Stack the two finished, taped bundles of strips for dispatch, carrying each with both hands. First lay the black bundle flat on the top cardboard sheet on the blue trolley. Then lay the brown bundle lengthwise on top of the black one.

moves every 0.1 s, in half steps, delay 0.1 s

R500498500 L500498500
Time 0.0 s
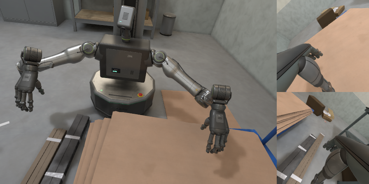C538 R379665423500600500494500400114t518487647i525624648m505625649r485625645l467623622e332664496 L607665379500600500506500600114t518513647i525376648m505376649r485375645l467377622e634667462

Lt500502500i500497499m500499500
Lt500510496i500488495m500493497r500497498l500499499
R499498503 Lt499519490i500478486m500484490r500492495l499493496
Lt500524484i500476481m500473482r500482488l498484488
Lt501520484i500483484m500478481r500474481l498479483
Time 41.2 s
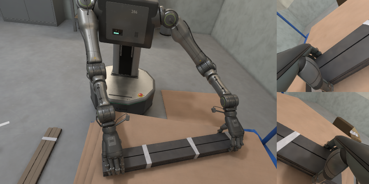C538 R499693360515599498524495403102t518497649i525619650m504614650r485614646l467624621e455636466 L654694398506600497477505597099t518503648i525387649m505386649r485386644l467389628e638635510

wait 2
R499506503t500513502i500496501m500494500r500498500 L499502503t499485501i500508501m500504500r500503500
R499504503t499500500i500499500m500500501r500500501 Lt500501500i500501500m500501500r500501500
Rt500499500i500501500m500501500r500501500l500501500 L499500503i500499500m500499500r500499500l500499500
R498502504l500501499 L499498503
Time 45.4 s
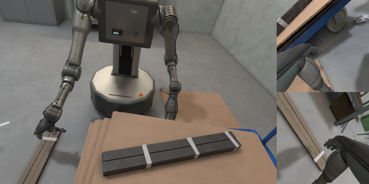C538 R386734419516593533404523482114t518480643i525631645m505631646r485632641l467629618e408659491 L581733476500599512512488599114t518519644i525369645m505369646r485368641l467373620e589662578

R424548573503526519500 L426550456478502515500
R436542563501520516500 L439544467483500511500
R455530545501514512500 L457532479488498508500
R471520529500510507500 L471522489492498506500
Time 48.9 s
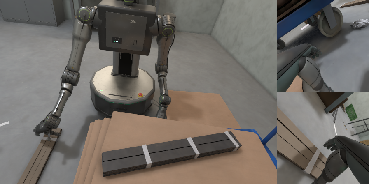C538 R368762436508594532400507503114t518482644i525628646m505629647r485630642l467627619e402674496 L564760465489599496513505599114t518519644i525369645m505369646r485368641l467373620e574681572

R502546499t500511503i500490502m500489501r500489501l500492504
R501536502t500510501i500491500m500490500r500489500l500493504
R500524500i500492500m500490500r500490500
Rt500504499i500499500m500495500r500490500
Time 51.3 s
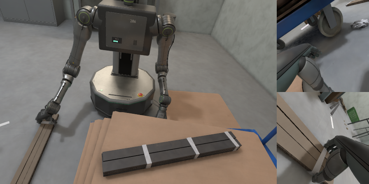C538 R350772475504594533401507492093t519499649i525610649m505610649r485608644l467608629e392682533 L564760465489599496513505599114t518519644i525369645m505369646r485368641l467373620e574681572

R451500649501486502500
R454500650501486502500
R457502650501486502500t496529500i500484501m501493500r501495500
R458502649501486502500
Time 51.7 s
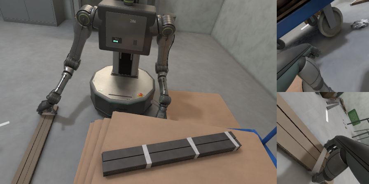C538 R342772498502594533401507486093t520499649i525610649m505610649r485608644l467608629e387680557 L564760465489599496513505599114t518519644i525369645m505369646r485368641l467373620e574681572

R460500651501486502500
R462500651498484501500
R466500653498484501500
R471502653500482500500t495528500
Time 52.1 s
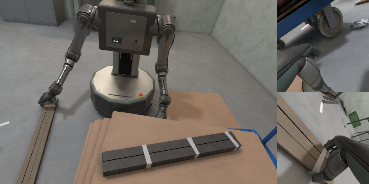C538 R335772522499594533403506479093t520499649i525610649m505610649r485608644l467608629e383674578 L564760465489599496513505599114t518519644i525369645m505369646r485368641l467373620e574681572

R473502653501480502500
R479502654501476502500
R485500655499474503500t494528500
R494500656498470501500
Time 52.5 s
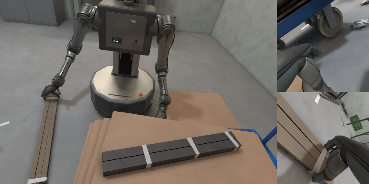C538 R330772546496594533405506469093t520499649i525610649m505610649r485608644l467608629e382665596 L564760465489599496513505599114t518519644i525369645m505369646r485368641l467373620e574681572

R503500658500466500500
R512500654500462500500t492528500r501494501
R519500649500460500500
R520500636498458501500
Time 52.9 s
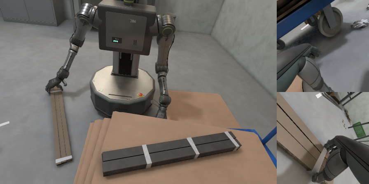C538 R330772571490594531412506453093t519500649i525610649m505610649r485608645l467608629e385655613 L564759465489599496513505599114t518519644i525369645m505369646r485368641l467373620e574681572

R516500624500460500500t492528499r501495500
R503500597500466500500
R489500570500472500500
R486500541
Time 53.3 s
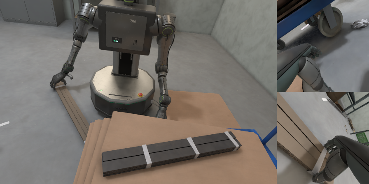C538 R332772590484594529423506437093t518500648i525610649m505610649r485608645l467608629e389647623 L564759465489599496513505599114t518519644i525369645m505369646r485368641l467373620e574681572

hold
hold
hold
hold
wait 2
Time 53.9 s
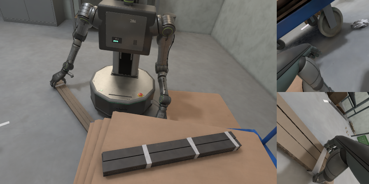C538 R330772593482594527426505433093t518500648i525610649m505610649r485608645l467608629e389646624 L564759465489599496513505599114t518519644i525369645m505369646r485368641l467373620e574681572

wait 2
R491500494502494499500
R483500485502492499500
R465500463500486500500
R454500442499480498500
R444500417499474498500
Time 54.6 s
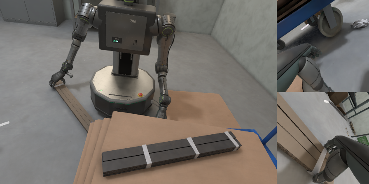C538 R328772592482594528427506432093t518499648i525610649m505610649r485608645l467608629e387646623 L564759465489599496513505599114t518519644i525369645m505369646r485368641l467373620e574681572

R442500397499468498500
R448500383500464500500
R455498376500462500500
R466498371500464500500
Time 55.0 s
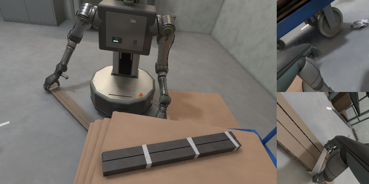C538 R318772577478594525437506422093t518499648i523610649m505609649r485607645l467608629e379648616 L564759465489599496513505599114t518519644i525369645m505369646r485368641l467373620e574681572

R474498365499464498500
R481498365499466498500
R486498365499468498500
R493500369500470500500
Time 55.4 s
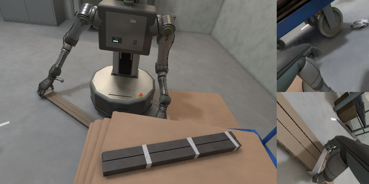C538 R313772556474594521451506413093t518499648i523610649m505609649r485607645l467608629e372652606 L564759465489599496513505599114t518519644i525369645m505369646r485368641l467373620e574681572

R500500372500472500500
R506500373499474498500t493528500i503484501r500495500
R509498371499476498500
R515498372499478498500
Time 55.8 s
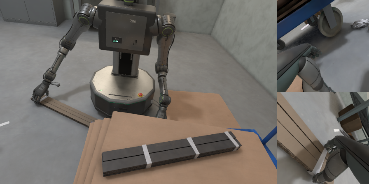C538 R312772534471594517464506407093t517499648i524610649m505609649r485607645l467608629e368657596 L564759465489599496513505599114t518519644i525369645m505369646r485368641l467373620e574681572

R519500371500478500500
R525500372502478499500
R528498374502478499500
R538498378501478497500
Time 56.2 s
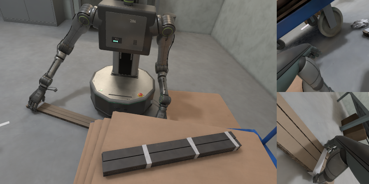C538 R314772516470594514473506404093t516499648i525609650m505609649r485607645l467608629e367662584 L564759465489599496513505599114t518519644i525369645m505369646r485368641l467373620e574681572

R546498382501480497500
R558500386502480499500
R570500392502480499500t496529500m500493499 L500500500
R583500405502480499500
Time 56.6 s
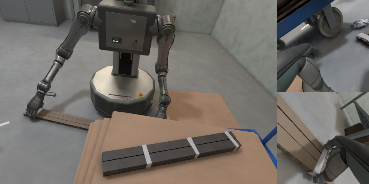C538 R321772493469594510485506401093t515499648i525609650m505609649r485607645l467608629e368667573 L564760465489599496513505599114t518519644i525369645m505369646r485368641l467373620e574681572

R594498414502482499500
R604498429502484499500t498529500 L500500500
R614500440502488499500
R619500455
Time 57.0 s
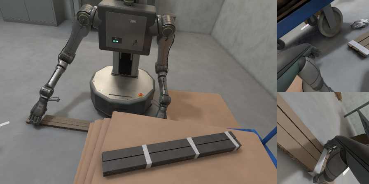C538 R335772477468594507494506400093t515499648i525610650m505609649r485608645l467608629e375673566 L564760465489599496513505599114t518519644i525369645m505369646r485368641l467373620e574681572

R623500465
R626500482
R626500497502502499500t500529500i501485500r500495501
R624500512502504499500
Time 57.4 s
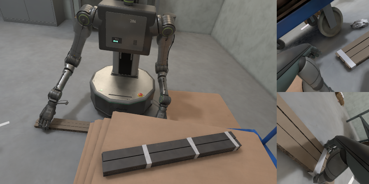C538 R355772471467594506497506400093t515499648i525610650m505609649r485608644l467608629e388679566 L564760465489599496513505599114t518519644i525369645m505369646r485368641l467373620e574681572

R620500520
R607500522502504499500
R589500522t502528501r499495500
R564500517
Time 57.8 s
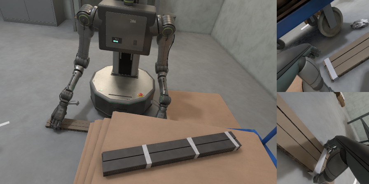C538 R375772473467594507495506400093t515499648i526610649m505610649r485608645l467608629e404683570 L564760465489599496513505599114t518519644i525369645m505369646r485368641l467373620e574681572

R542500512501502497500
R523500506
hold
Rt503528501i500485501
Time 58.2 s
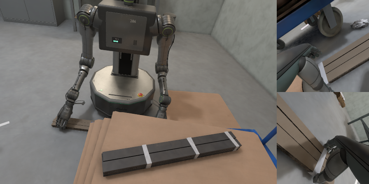C538 R384772475468594507494506400093t516499648i526610649m505610649r485608645l467608629e413684573 L564760465489599496513505599114t518519644i525369645m505369646r485368641l467373620e574681572

hold
hold
Rt501514501i500492501m500496500r500497500 L498506494500498500500
Rt499500500i501500500m500499500r501500500 L495516486503494501500t500498501i500502501m500502501r500503501l500505503
Rt500499500i500501500m500501500r500501500l500501500 L493532478504492502500t500495503i500505503m500506503r500506503l500507504
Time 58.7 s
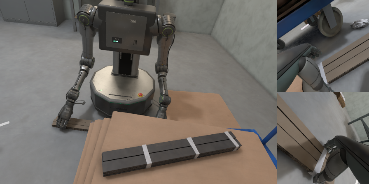C538 R385772475468595507494506400094t516499648i525610649m505610649r485608645l467608629e413684573 L564760465489599496513505599114t518519644i525369645m505369646r485368641l467373620e574681572

L493546478507492503500t500492504i500508504m500509503r500509503l500508505
R498498501499500496500t500501500i500501500m500501500r500501500l500502499 L496554483t500490503i500510503m500510502r500510502l500506503
R494498502498500489500t500501500m500501500r500501500 L499554491t500489502i500511502m500510501r500510501l500507503
R491500504494502477500t500497501i500505500m500506500r500506500l499506498 L501542497t500491500i500509500m500511500r500510500l500508503
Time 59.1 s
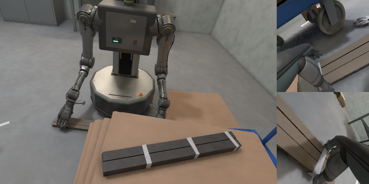C538 R385772475469595508494506400099t515495648i525612649m505611649r485610645l467608629e413684573 L563767462488599499509502600114t518511647i525378649m505378649r485378644l467384626e573683566

R488500503492502467500t501493499i500509500m500511500r500512500l500508497 L500530500t500494500i500509500m500511500r500511500l500508503
R485500503490502461500t502491498i500509499m500511500l499513494 Lt500494500i500509500m500511500r500511500l500508502
R483498504491502458500t502495499r500508500l499511495 Lt500497500i500501500m500500501r500505500l500503501
R483500504489502459500t501499500i500502500m500502500 Lt500484502i500503501m500499500r500501500l500497499
